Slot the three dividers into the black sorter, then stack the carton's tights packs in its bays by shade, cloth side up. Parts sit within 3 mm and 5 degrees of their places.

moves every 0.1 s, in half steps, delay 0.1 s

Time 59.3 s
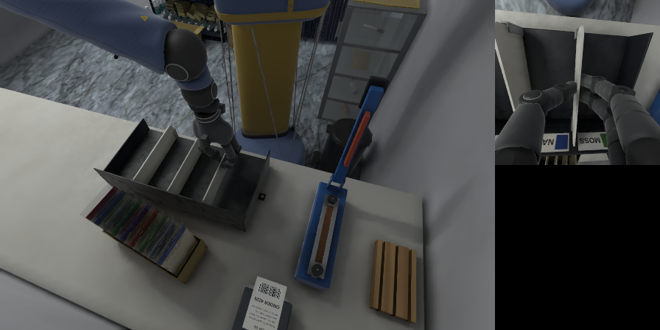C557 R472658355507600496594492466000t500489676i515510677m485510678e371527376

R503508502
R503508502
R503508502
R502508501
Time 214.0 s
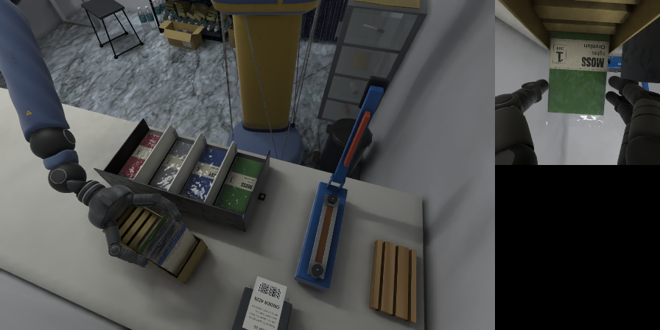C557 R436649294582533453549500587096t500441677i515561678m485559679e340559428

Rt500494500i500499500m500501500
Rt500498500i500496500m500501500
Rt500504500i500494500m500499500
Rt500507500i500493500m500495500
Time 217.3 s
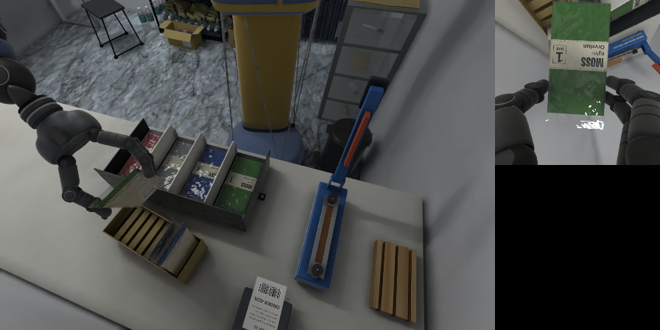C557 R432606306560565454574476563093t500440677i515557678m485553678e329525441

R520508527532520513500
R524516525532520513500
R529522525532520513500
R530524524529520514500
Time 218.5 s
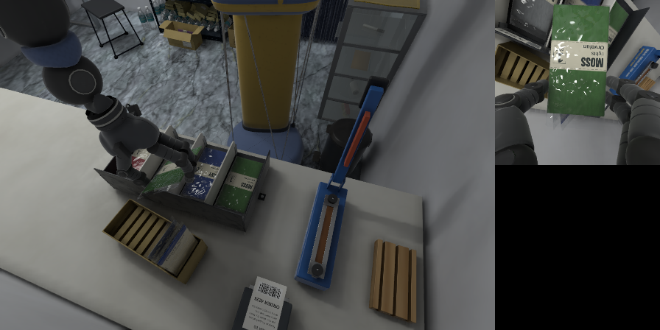C557 R448625322524597493597476503092t500440677i515557678m485553678e358511406

R538544520531520512500
R539546521529520514500
R538550522531520515500
R538548520531520512500
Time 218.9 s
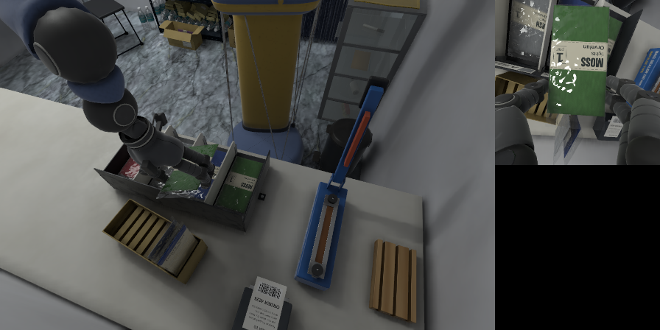C557 R454633325517598509598484486092t500440677i515557678m485552678e369513397

R538548520531520512500
R533542519526518511500e577532452
R530536517522514511500e571514460
R520524510514510508500e558500470
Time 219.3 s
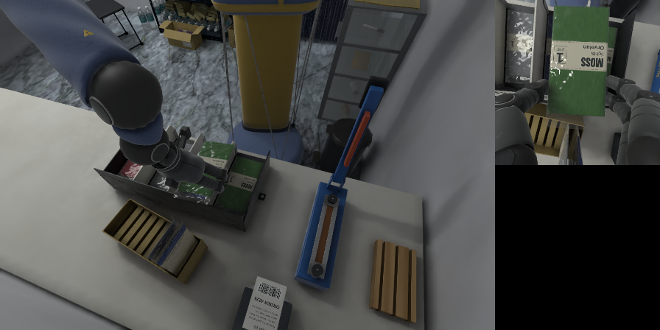C557 R461644330512595529595497469092t500440677i515557678m485552678e387520384

R513514507509506504500e541498480
R506504505e519498491
R502498504502502501500
R500496503
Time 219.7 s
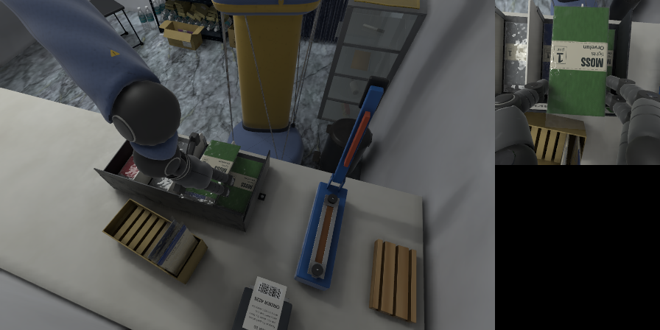C557 R463646330511594533594501466092t500440677i515557678m485552678e392519381

hold
hold
hold
R502502501
R500508503499500502500
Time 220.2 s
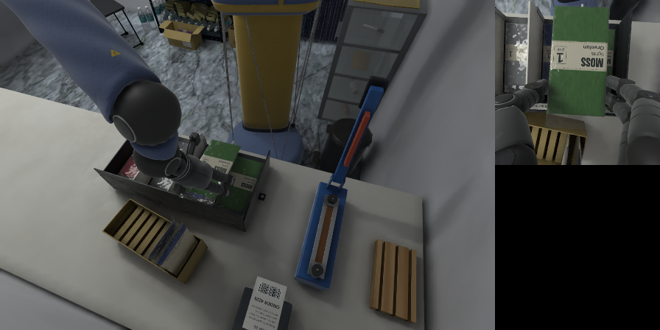C557 R463647330511594533594501466092t500440677i515557678m485552678e392519381

R502518504496500502500
R502526504496500502500
R502526504
R503522502499500502500
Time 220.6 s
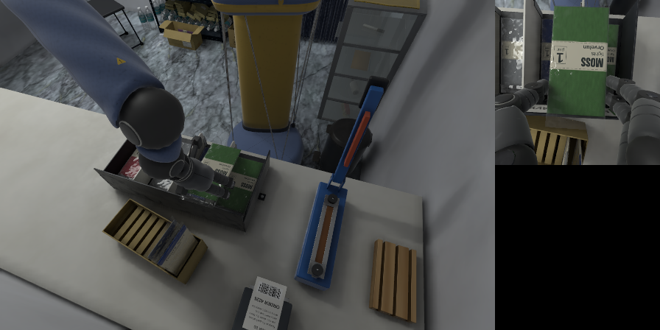C557 R463651331510594531594501466092t500440677i515557678m485552678e392521381

R503516502
R503508502t500509500i500491500m500497500
Rt500503500i500497500m500499500
Rt500499500i500501500m500501500
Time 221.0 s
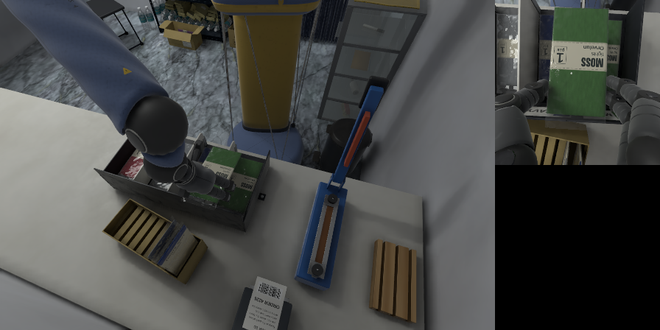C557 R463654331509595531594502466092t500440677i515558678m485552678e393523380

R502500501t500497500i500502500m500503500
Rt500496500i500503500m500504500
Rt500496500i500504500m500505500
Rt500492500i500509500m500513500
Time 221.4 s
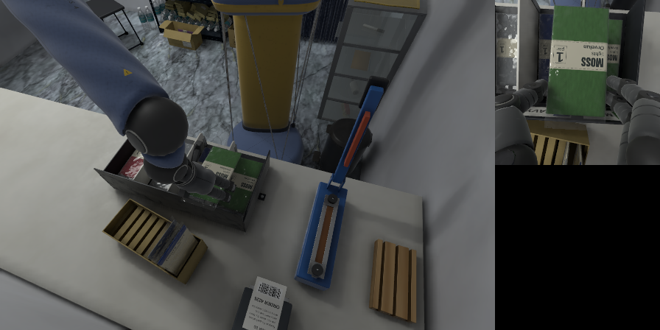C557 R463655330509595531594502466099t500436677i515561678m485556678e393524380

Rt500495500i500507500
hold
hold
hold
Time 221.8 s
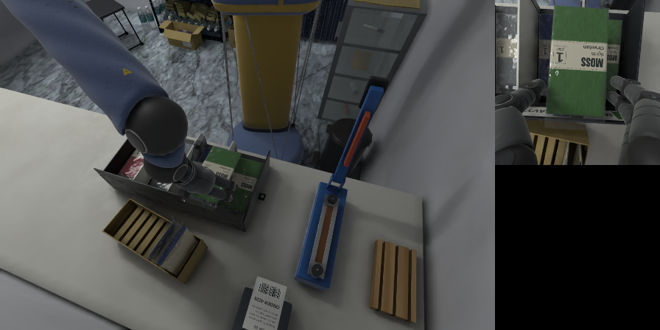C557 R463654331509595531594502466113t500431677i515567678m485567678e393523381

hold
R503496502
R504490505
R504482508499500502500
R505470513497500500500
R509462521494500501500
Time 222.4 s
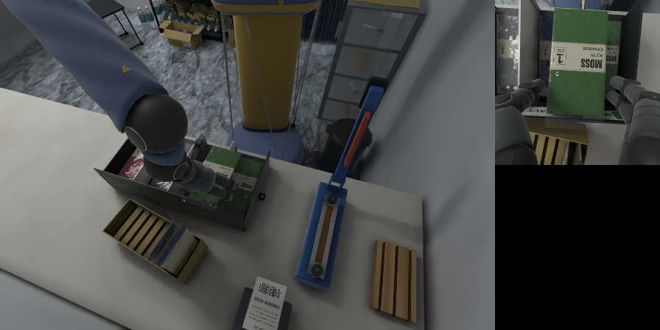C557 R463653331509595531594502466113t500431677i515567678m485567678e393523381

R513470534487500505500e478476514
R521482547477500508500
R524494556470500511500
R524504559465500512500
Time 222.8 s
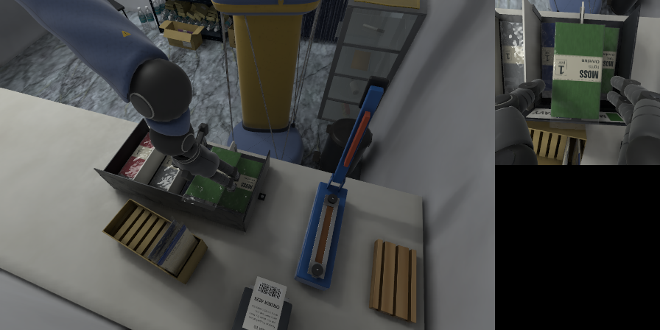C557 R465648337506598521594502466113t500431677i515567678m485567678e387517384

R526508560465498512500
R526508560467498511500e499490502
R526508560475500507500
R525510557484500506500
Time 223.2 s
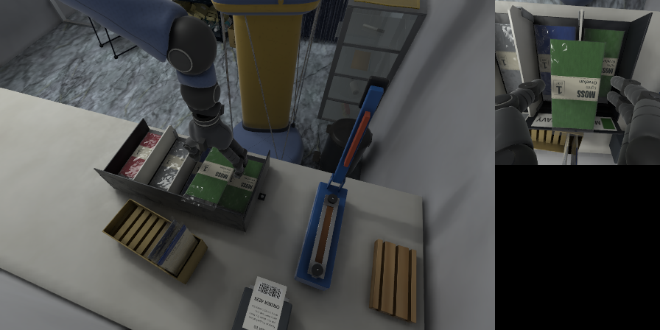C557 R470650348497600497594502466113t500431677i515567678m485567678e384515386

R519512553
R516512543
R512508531
R509504521
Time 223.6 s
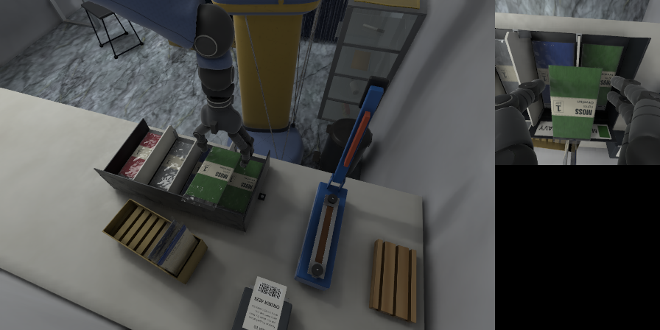C557 R474652358494599489594502466113t500431677i515567678m485567678e386517385

hold
hold
hold
R500500503
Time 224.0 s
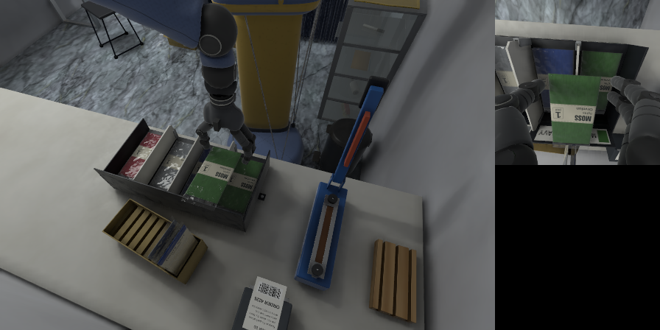C557 R475653361495599490594502466113t500431677i515567678m485567678e386517385

R499504502498500499500
R497508500
R496510499
R497508500e500504500
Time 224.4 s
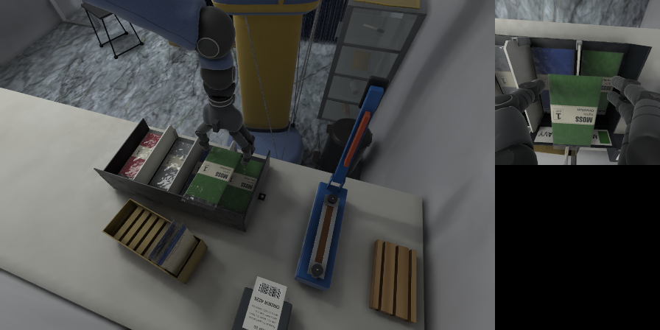C557 R474655361495599489594501466113t500431677i515567678m485567678e385518385

R500504500
R502500501
hold
hold
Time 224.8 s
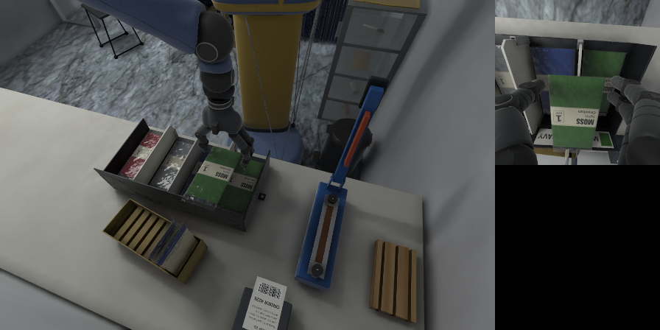C557 R474656360495599489594501466113t500431677i515567678m485567678e385519385

Rt500510500i500492500m500492500
Rt500513500i500488500m500489500
Ri500488500m500489500
Ri500489500m500489500
Rt500496500i500499500m500499500
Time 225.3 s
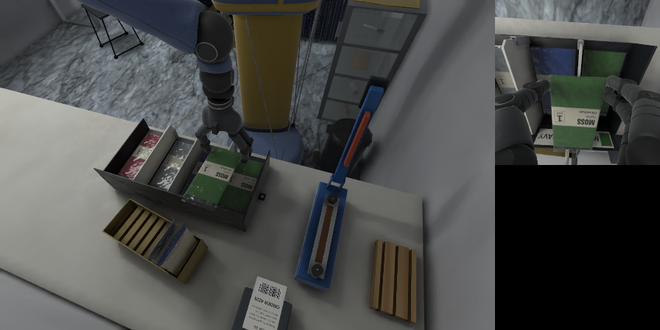C557 R474656360495599489594501466097t500440677i515559678m485559678e385519385

Rt500501500i500497500m500498500
Rt500507500i500496500m500497500
Rt500509500
Rt500512500i500491500m500492500
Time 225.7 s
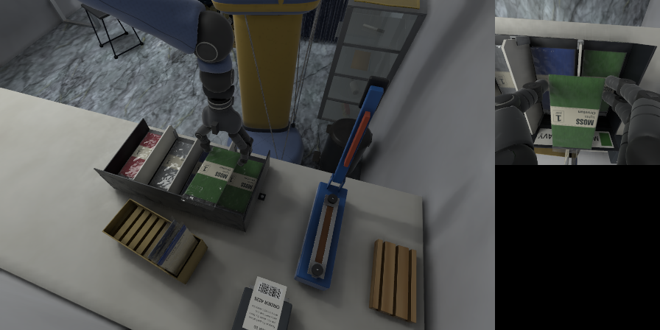C557 R474656360495599489594501466097t500438677i515558678m485558678e385519385

Rm500491500
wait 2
R503494502i500491500
R502492504
R504486505
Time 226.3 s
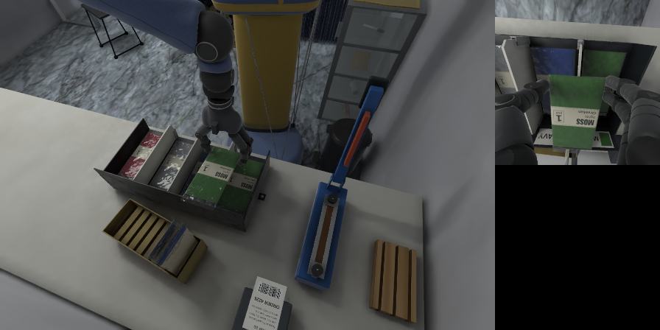C557 R474656360495599489594501466095t500439677i515557678m485557678e385518385

R504480508
R513476512
R526478519503500500500
R549482531506500499500
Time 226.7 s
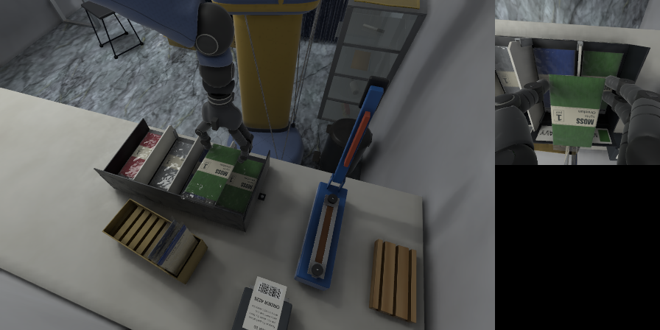C557 R474652362495599489594501466095t500439677i515557678m485557678e385517385

R571488541508498499500
R581496551510498497500e556508474
R578502556510498497500e557510475
R561506559
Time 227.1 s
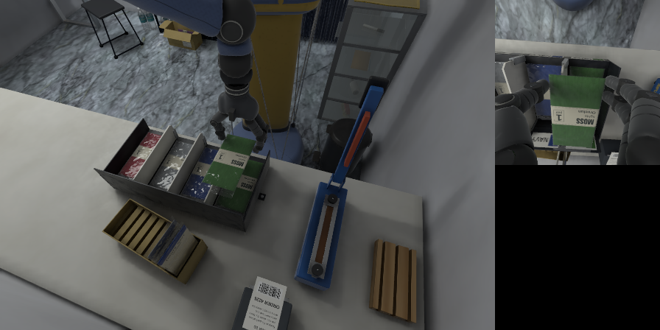C557 R489651371497600495594501467095t500439677i515557678m485557678e398517379

R544510556
R525526545501500498500
R513542529
R505558511
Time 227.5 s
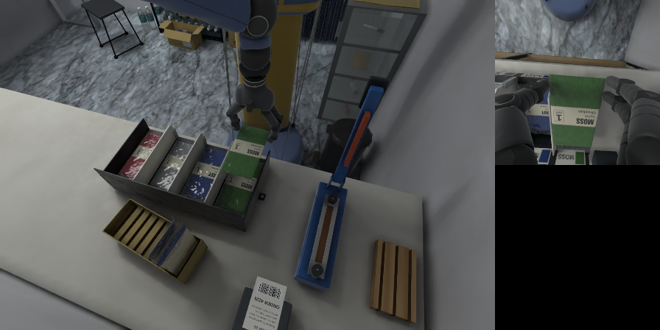C557 R497655381498600497594501467095t500439677i515557678m485557678e404523376

R501566498e504548495
R500562493
R499550494
R500534500
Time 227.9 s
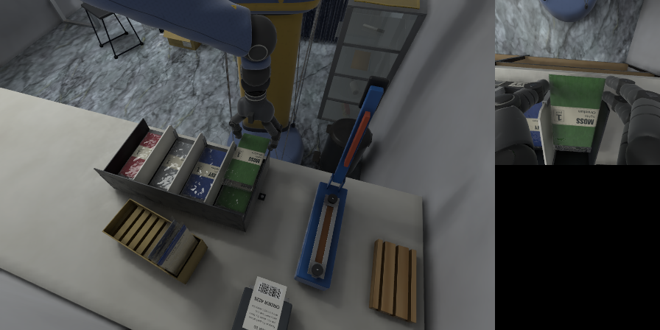C557 R497668380498600498594501467095t500439677i515557678m485557678e406532375

R500516500
R502506501
hold
hold
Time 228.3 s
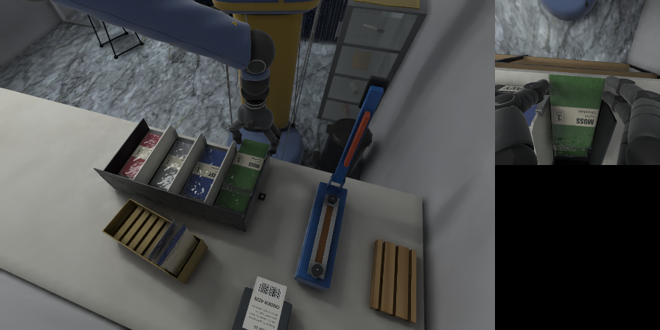C557 R497672380498600497594501467095t500439677i515557678m485557678e405534375

hold
R500500500
R500504500
R500506500502500501500
R500504500t500509500i500494500m500494500
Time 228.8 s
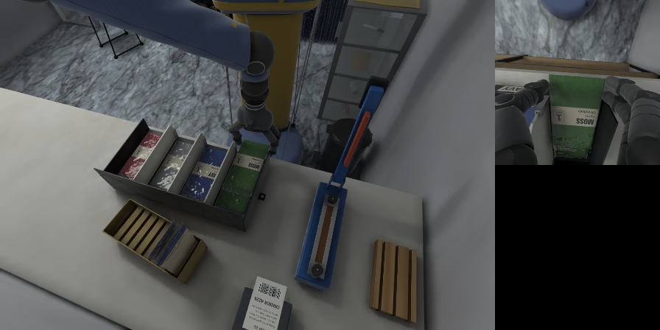C557 R497673380498600497594501467095t500439677i515557678m485557678e405535375

R500502500t500503500i500498500m500498500
R502500501t500499500i500501500m500501500
Rt500498500i500502500m500502500
Rt500497500i500503500m500503500
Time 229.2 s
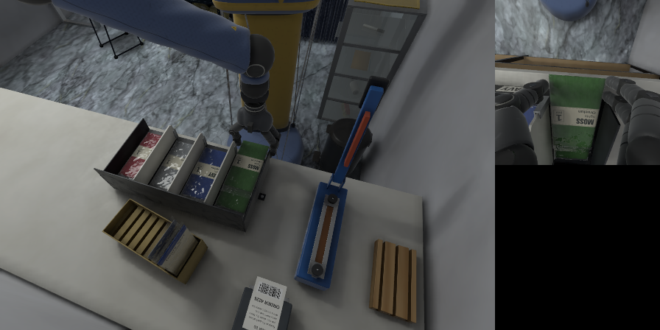C557 R496674379498600498594502467098t500437677i515558678m485558678e405536375

Rt500496500i500504500m500505500
Rt500492500i500509500m500509500
Rt500495500
hold
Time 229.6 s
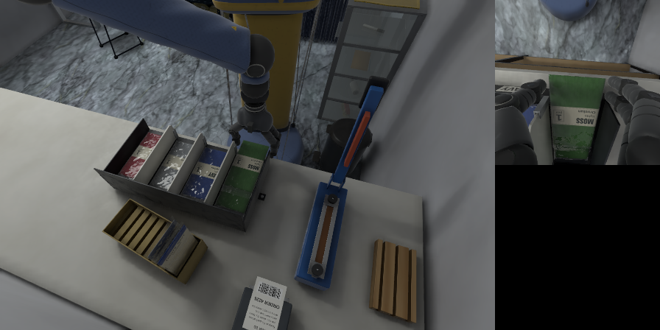C557 R496674379498600498594501467112t500431677i515566678m485566679e405536375

Ri500502500
hold
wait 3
R506496512
R510496527
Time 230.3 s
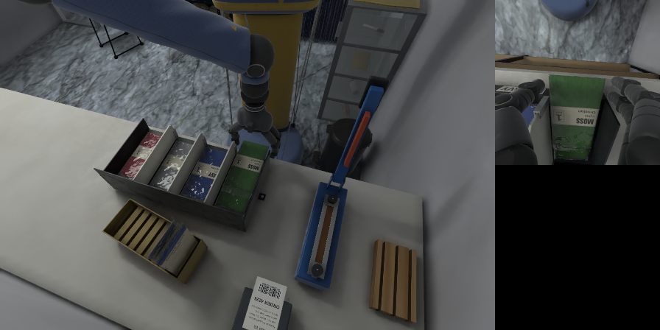C557 R496674379498600498594501467114t500431677i515568678m485567678e405536375

R518496550501500498500
R519494566e514512498
R504494574503500500500e503506500
R477494570
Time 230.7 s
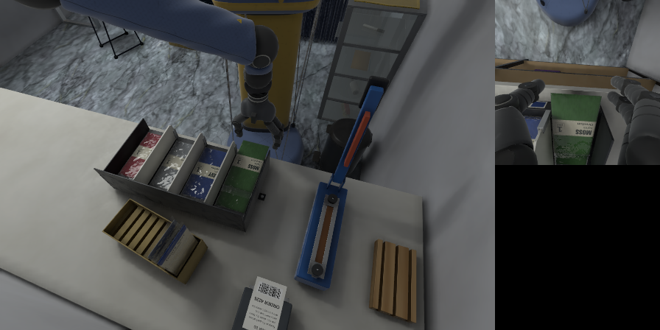C557 R500673390499600499594501467114t500431677i515568678m485567678e407537374

R441496554501502498500
R419498533
R433498504e426490531
R463498483e459488520
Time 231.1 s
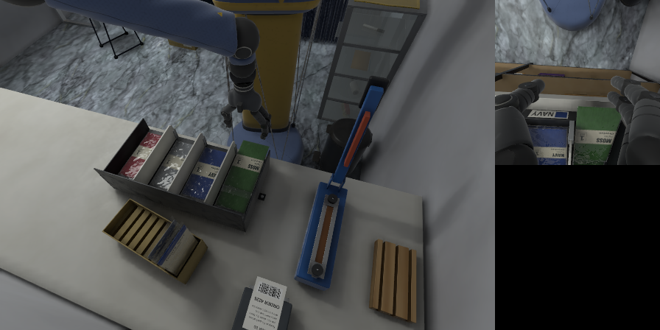C557 R486673399500600499594500466114t500431677i515568678m485567678e394537380

R486498468
R492496463
R490502463
R488498462
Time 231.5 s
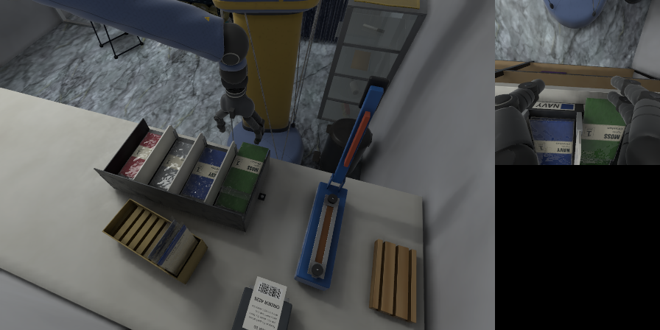C557 R483673393499600500594501466114t500431677i515568678m485567678e391536381

R487498463
R488496465
R490496463e488488506
R490498466
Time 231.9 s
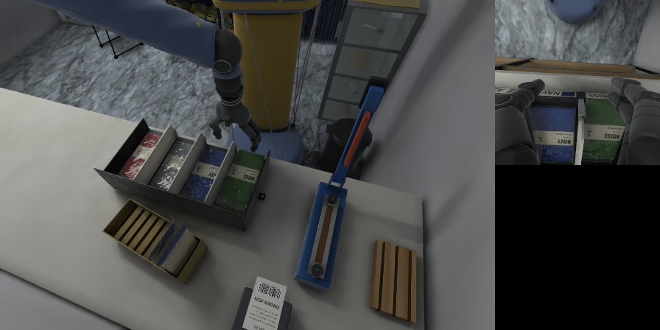C557 R480673385499600500594500466114t500431677i515568678m485567678e387535383

R494498474
R496496482
hold
hold
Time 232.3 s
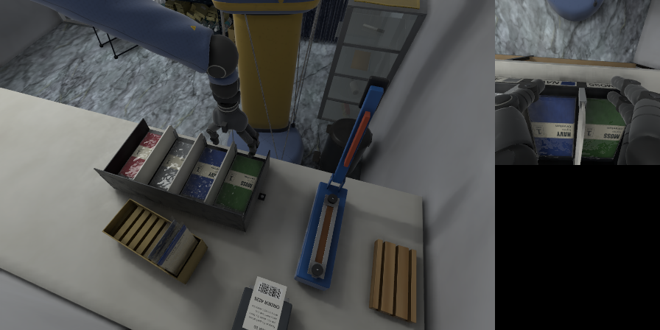C557 R478673379499600500594500466114t500431677i515568678m485567678e386533384

hold
hold
R502494504
R504488505
R504476508
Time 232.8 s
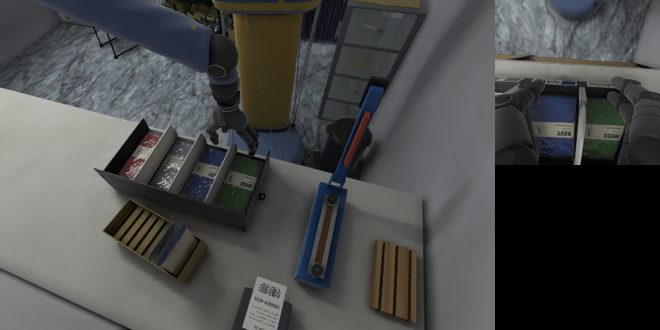C557 R478672380499600499594500466114t500431677i515568678m485567678e386533384

R505466511
R504456508497498500500
R500450503496494499500
R495450489492490497500e474460516
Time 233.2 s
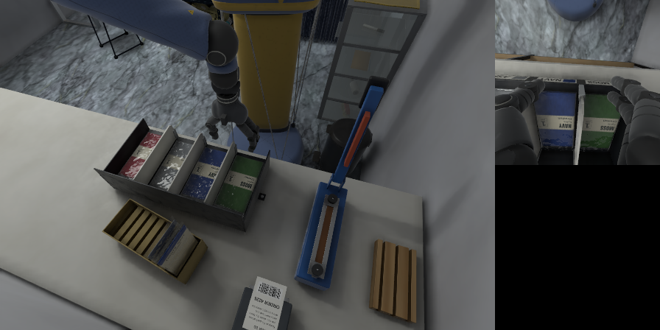C557 R478664381500600498595500468114t500431677i515568678m485567678e384527385

R489452475487484493500e456464527
R482454457480480490500e436474541
R477456449475476490500e425484550
R474454440474474489500e416486558
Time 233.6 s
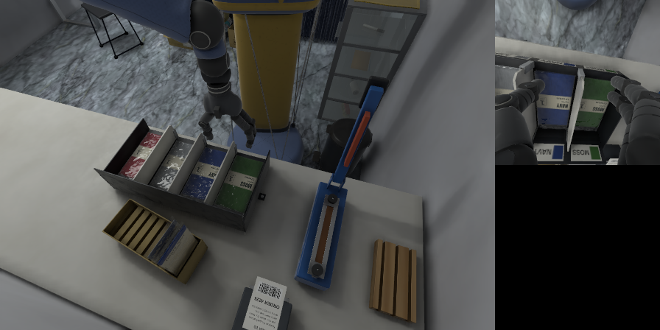C557 R475654372507599485598491482114t500431677i515568678m485567678e374521392

R476458441475474490500
R473460441474474489500
R470464442474474489500
R466468441474474489500e407520586
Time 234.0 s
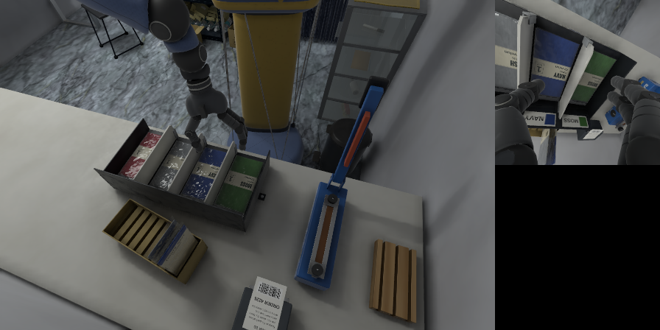C557 R470647361517595472599483501114t500431677i515568678m485567678e362520401

R466472441472474487500e414522586
R463476439472474487500
R459480436471474489500
R457484437471476489500
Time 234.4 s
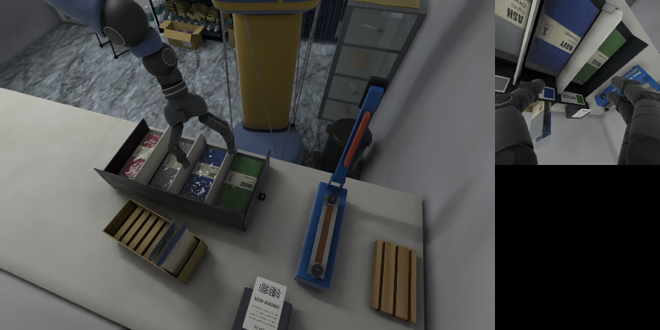C557 R462642348530586460595478523114t500431677i515568678m485567678e345523417

R457488437472476487500e441536578
R457488437472476487500
R459492436471474489500
R461496435469474488500
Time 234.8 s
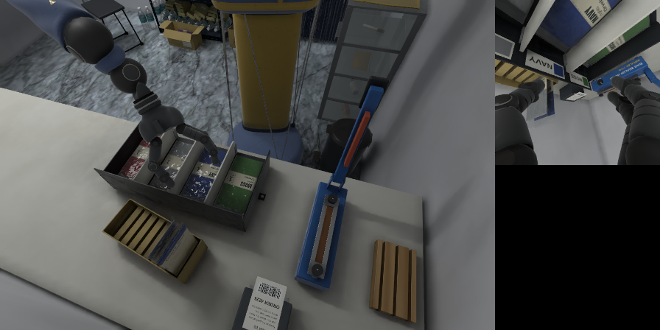C557 R452639332546573450586479547114t500431677i515568678m485567678e332531435

R461498435472474487500e480534535
R461504435472476487500
R465508433472476487500
R469516433472474487500e507538490
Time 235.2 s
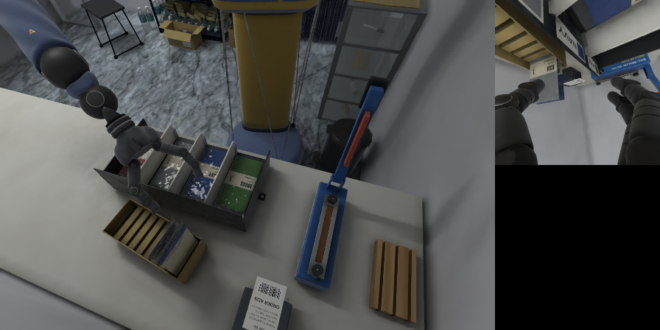C557 R444639320559561447575483563114t500431677i515568678m485567678e330535439

R472516433471474489500e515540479
R475520433471474489500e522546469
R475518433474476489500e529546459
R479520440475478490500
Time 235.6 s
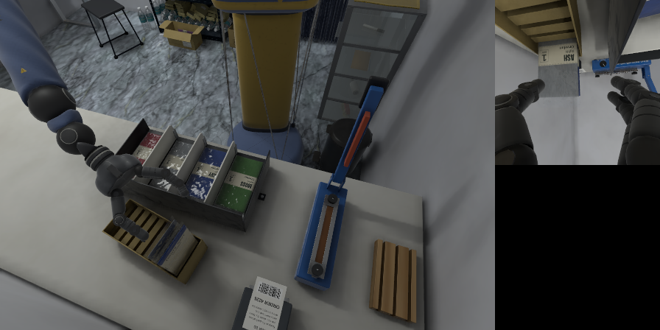C557 R437643304575544450558493581114t500431677i515568678m485567678e334545433

R480512449480482490500
R487508466485488494500
R494504481491494496500
R497500493
